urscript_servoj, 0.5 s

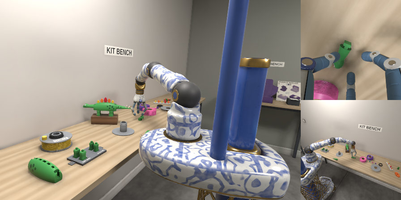R joints 55 71 -10 42 11 65 -52, 400 -559 50, 2 -4 -100, 98 -18 3, 48, tips 0 -32 146, 28 16 147, -27 16 147. Torso joints 590. Base. Camera 56 758 434, 19 -96 -20, -98 -21 6
servoj([0.9607, 1.2307, -0.1811, 0.7311, 0.1866, 1.1426, -0.9085])
rq_move(169)
set_thumb([0.000, -0.032, 0.146])
set_index([0.028, 0.016, 0.147])
set_middle([-0.027, 0.016, 0.147])
set_torso([0.590])
set_base([0.000, 0.000, 0.0000])

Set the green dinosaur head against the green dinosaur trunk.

rq_move(180)
set_thumb([0.000, -0.045, 0.147])
set_index([0.017, 0.010, 0.147])
set_middle([-0.017, 0.010, 0.147])
